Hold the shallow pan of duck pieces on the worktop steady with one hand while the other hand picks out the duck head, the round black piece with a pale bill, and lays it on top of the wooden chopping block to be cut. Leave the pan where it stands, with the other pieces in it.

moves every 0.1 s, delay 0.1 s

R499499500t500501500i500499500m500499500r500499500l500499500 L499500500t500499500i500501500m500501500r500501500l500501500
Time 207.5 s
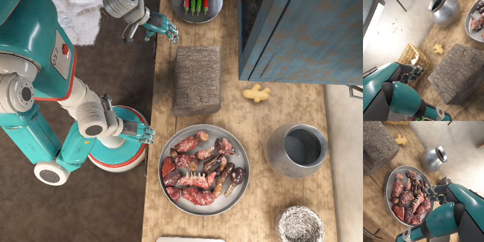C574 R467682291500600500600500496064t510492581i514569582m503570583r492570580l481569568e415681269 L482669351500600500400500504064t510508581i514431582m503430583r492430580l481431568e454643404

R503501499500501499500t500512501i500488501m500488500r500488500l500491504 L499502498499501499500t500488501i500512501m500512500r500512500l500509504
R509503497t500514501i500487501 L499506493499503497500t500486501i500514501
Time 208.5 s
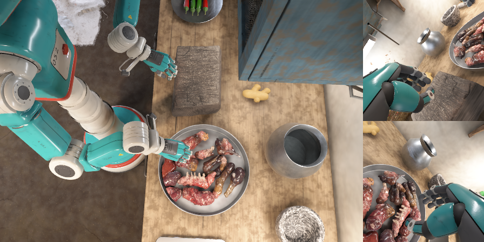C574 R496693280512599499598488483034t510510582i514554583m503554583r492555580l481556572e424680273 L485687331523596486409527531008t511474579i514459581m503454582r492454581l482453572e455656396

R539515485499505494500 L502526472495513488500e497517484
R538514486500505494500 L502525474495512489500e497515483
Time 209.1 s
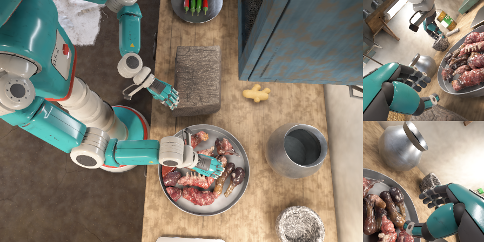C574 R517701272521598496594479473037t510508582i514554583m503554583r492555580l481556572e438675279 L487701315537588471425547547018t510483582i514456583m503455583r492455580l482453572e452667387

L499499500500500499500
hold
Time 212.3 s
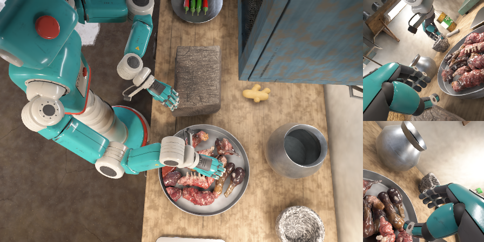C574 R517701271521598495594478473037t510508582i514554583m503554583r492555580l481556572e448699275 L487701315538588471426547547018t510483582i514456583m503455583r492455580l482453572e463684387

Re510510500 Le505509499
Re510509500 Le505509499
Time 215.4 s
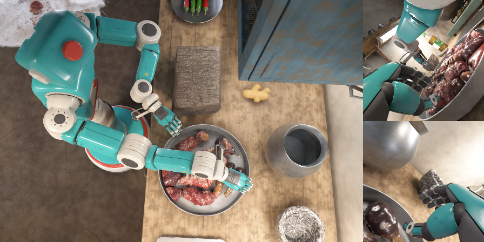C574 R540717263530595493588469463037t510508582i514554583m503554583r492555580l481556572e461700281 L489720300545577454449564557018t510483582i514456583m503455583r492455580l482453572e465710380

hold
R496502502 L499504500
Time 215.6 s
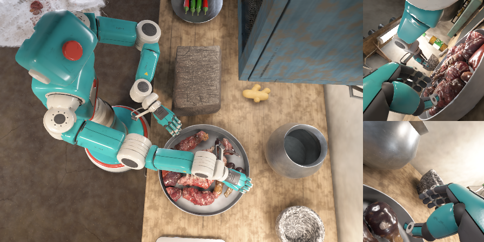C574 R540717263530595493588469463037t510508582i514554583m503554583r492555580l481556572e461700281 L489720300545577454449564557018t510483582i514456583m503455583r492455580l482453572e465710380

R496505502 L500509500e500503500
R496508501 L500515500e499505500
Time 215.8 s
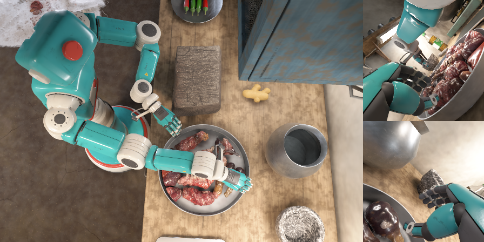C574 R540718263530595493588470463037t510508582i514554583m503554583r492555580l481556572e461701281 L489722300545577454449564557018t510483582i514456583m503455583r492455580l482453572e465710380

R496511501 L500519500e496511499
R496513501 L499519500
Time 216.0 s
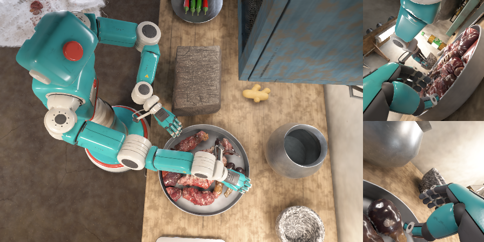C574 R540720263530595493588469463037t510508582i514554583m503554583r492555580l481556572e461702281 L489725300545577454449564557018t510483582i514456583m503455583r492455580l482453572e465711380

R496513502 L499516500t500495500i500505500m500505500r500506500l500505500
R496513502 L499511501
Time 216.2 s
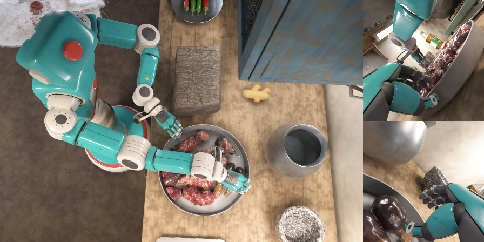C574 R540723263530595493588469463037t510508582i514554583m503554583r492555580l481556572e461704281 L489729299545577454449564557018t510483582i514456583m503456583r492455581l482454572e464714380

R496512502 L499506501i500506500m500505500r500506500l500505500
R496511501 L499503501t500496500i500506500m500505500r500506500l500505500
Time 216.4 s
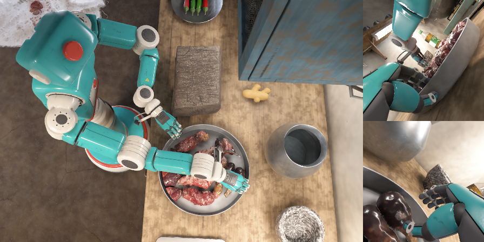C574 R539726263530595493588469463037t510508582i514554583m503554583r492555580l481556572e460705281 L489731299545577454449564557010t510479582i514460583m503460583r492459581l482458572e463716380

R496509501 Lt500496500i500506500m500505500r500501499l500505500
R497508502 Lm500506500r500500499l500501500
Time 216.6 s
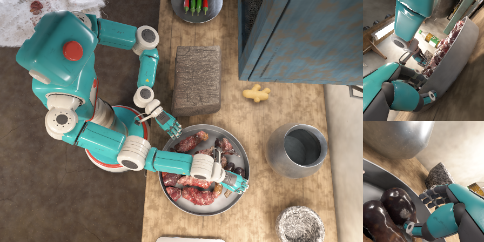C574 R539728263530595493588470463037t510508582i514554583m503554583r492555580l481556572e460707281 L489732299545577454449564557006t510477582i514462584m503462583r491461581l482459572e462717380

R497508502 Lt500496500i500502499m500501499l500500499
R497506502 L499500502500500500500
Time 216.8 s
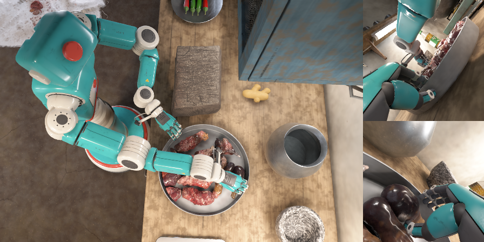C574 R539730263530595493588470463037t510508582i514554583m503554583r492555580l481556572e460707282 L489732299545577454449564557004t510476582i514461584m503464584r491460580l482460573e463717380

R496503502 Lt500495498i499509497m500504498r500501500l500501500
R496501502 Lt501491496i499511497m500507498r500502499l500501500
